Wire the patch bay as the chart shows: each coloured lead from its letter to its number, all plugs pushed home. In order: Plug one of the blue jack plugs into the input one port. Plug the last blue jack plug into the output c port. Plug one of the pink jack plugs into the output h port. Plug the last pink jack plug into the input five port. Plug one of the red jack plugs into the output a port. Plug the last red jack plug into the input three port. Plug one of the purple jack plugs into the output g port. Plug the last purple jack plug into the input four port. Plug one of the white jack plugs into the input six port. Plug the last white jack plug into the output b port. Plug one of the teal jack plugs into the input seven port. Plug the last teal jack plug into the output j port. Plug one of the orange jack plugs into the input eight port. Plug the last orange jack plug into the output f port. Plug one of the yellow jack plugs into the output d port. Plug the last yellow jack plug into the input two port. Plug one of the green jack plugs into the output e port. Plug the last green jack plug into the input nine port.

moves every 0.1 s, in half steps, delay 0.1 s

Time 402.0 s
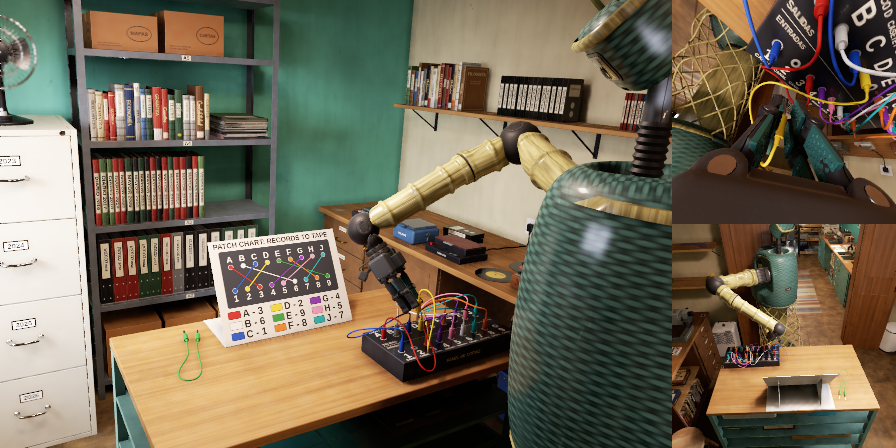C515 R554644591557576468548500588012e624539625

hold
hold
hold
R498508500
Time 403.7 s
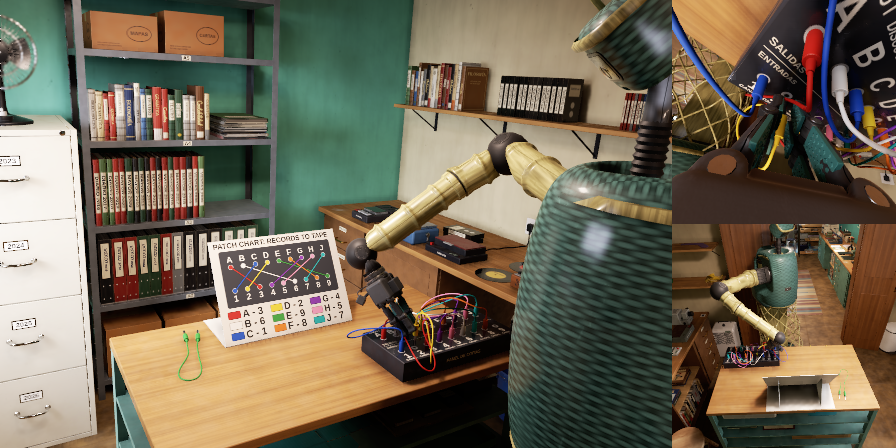C515 R554661592557576469548500588012e617546626

R500506498
R500510498
R500510498
R500510498
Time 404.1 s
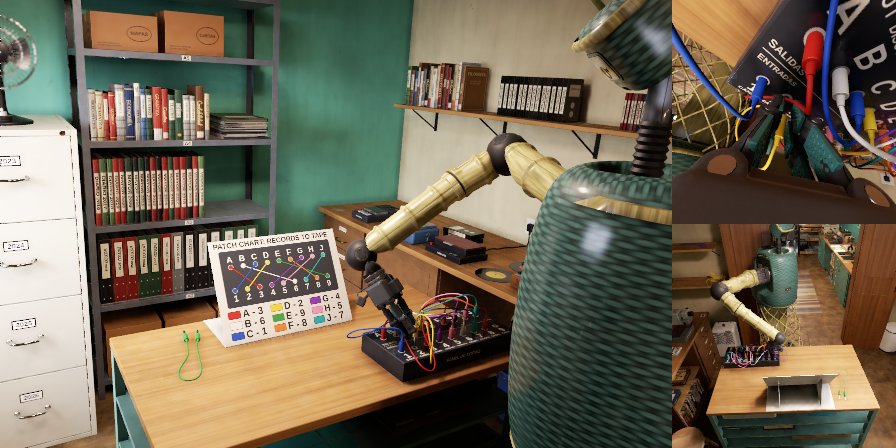C515 R554662592557576469548500588012e617547626

R500510498502500502500
R500508498506500511500
R500504500513500522500
R500502500516500527500
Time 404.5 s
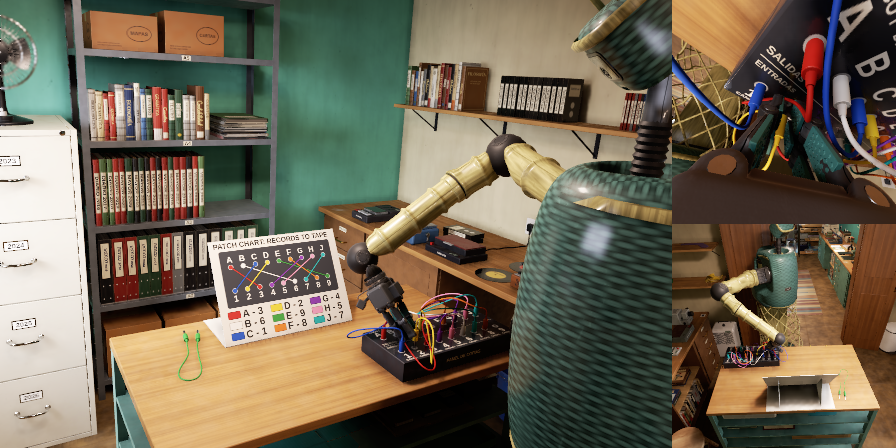C515 R554665591552580471548500588012e620546627

R500502500516500529500
R498504500516500529500
R498506502515502531500e566502504
R500504500515502531500
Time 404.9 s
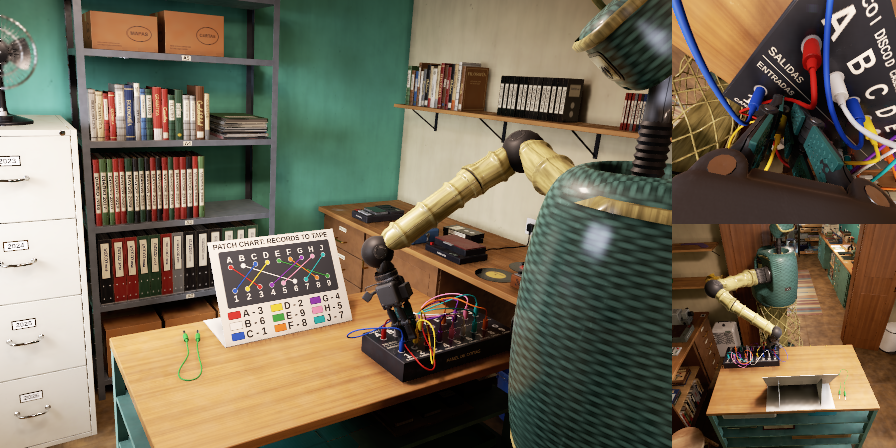C515 R554665591535592481548500588012e632544627

R500504498516500529500
R500508498514500525500
R500512500509500518500
R500518500504500511500
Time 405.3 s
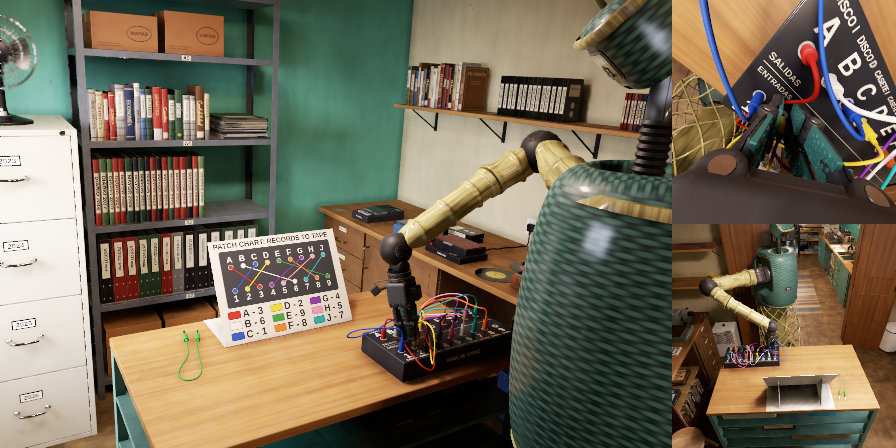C515 R554664591517598491548499588012e642544628

R500522500
R498518500
R498516500
R500516500
